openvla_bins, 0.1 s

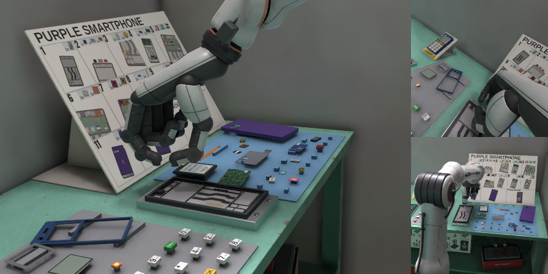R -62 47 780, -1 99 15, -96 -5 29, 1, tips 24 50 154, 26 84 156, 8 62 106, -14 57 94, -30 55 85. Base. Camera 1098, -5 -95 -30

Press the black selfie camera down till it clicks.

126 128 129 127 128 129 4 128 128 128 128 128 128 128 128 128 128 128 128 128 128 128 128 128 128
